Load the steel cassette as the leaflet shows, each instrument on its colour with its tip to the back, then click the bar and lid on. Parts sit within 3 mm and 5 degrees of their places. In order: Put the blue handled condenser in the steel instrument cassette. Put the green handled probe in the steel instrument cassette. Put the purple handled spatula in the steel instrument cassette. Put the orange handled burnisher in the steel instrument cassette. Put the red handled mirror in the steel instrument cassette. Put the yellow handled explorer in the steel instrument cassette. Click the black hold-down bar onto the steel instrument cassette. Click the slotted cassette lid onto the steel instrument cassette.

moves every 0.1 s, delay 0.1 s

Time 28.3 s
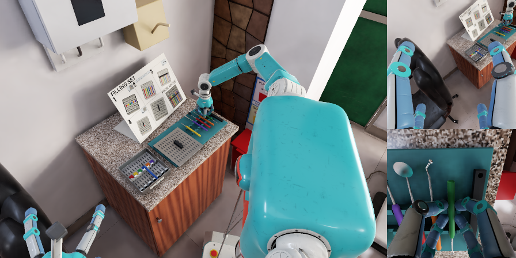C548 R518755509501600499600499502017t500485624i516500623m500516623r485500624e575659494 L448619291470553580575462554126t500573623i573500623m500427623r427500623e500647220

Rt500502499i497500499m500498499r502500499
Rt500508496i488500494m500489494r511500494
Rt500514492i480500488m500480488r519500488
Rt500518489i475500484m500476484r525500483
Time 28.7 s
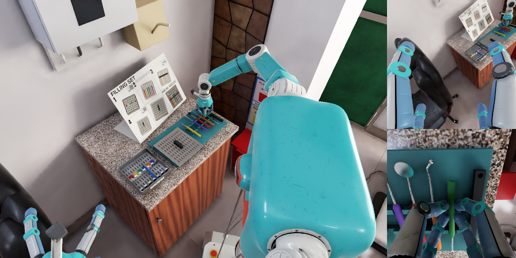C548 R518755509501600499600499502013t500487623i514500623m500513623r487500624e575659494 L448619291470553580575462554126t500573623i573500623m500427623r427500623e500647220

Rt500512493i484500490m500485491r517500489
Rt500512493i483500490m500484490r518500489
Rt500510494i480500488m500481488r520500487
Rt500512493i478500486m500479486r522500485
